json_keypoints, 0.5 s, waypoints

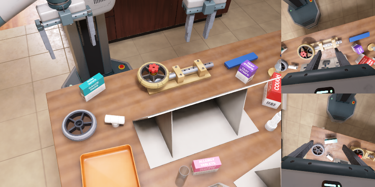R 490 -183 238, 0 0 -100, 0 100 0, 128. L 607 235 211, 0 0 -100, 24 97 0, 58. Camera 1137 -265 806, -53 27 -80, 46 89 0
{"right": {"points": [490.1, -182.4, 357.6, 489.8, -256.6, 237.7, 489.8, -108.6, 237.5]}, "left": {"points": [607.0, 234.9, 331.2, 616.4, 273.3, 211.4, 597.6, 197.4, 211.1]}}

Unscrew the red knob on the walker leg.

{"right": {"points": [489.8, -183.5, 357.5, 489.7, -257.6, 237.5, 489.7, -109.6, 237.4]}, "left": {"points": [594.2, 70.4, 286.8, 613.4, 104.8, 166.9, 575.3, 36.5, 166.7]}}
